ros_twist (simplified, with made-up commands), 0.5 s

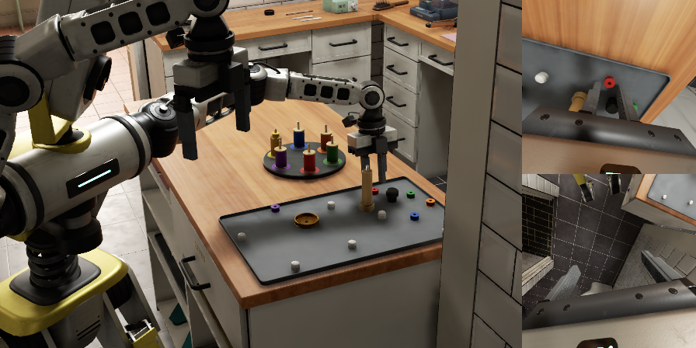R 403 5 432, 0 0 -100, 0 100 0, 110. L 289 693 43, 12 -7 -99, 53 85 0, 30. Base. Camera 1071 -747 848, -56 71 -43, 80 60 -5

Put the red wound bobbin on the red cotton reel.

right_twist: {linear: {x: 0.000, y: 0.000, z: 0.000}, angular: {x: 0.00, y: 0.00, z: 0.00}}
right_gripper: {position: 0.110}
left_twist: {linear: {x: 0.000, y: 0.000, z: -0.038}, angular: {x: 0.00, y: 0.00, z: 0.00}}
left_gripper: {position: 0.030}
cmd_vel: {linear: {x: 0.000, y: 0.000}, angular: {z: 0.000}}
